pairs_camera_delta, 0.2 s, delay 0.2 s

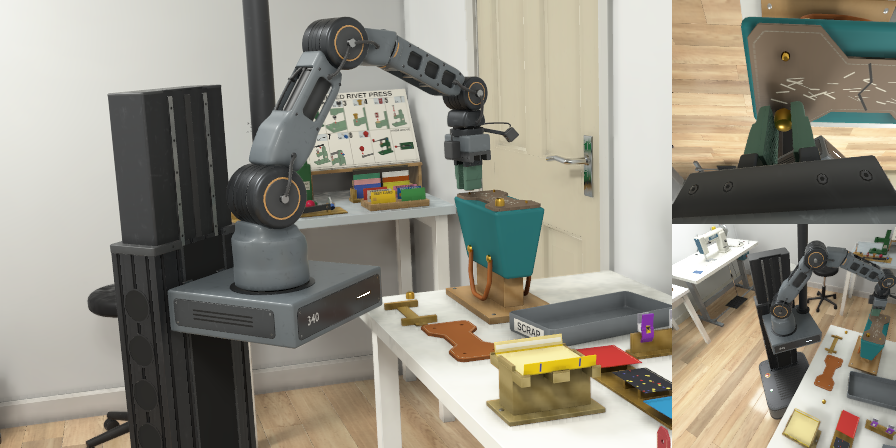R 280 -86 2024, 7 98 18, 43 13 -89, 17. Base. Camera 543, -6 -98 -18

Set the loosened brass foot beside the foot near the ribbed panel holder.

position x=-20 y=-42 z=-8 rotation rx=+1.3 ry=+22.5 rz=+4.0 grip=-17 | base forward=+0 left=+0 turn_left=+0.0
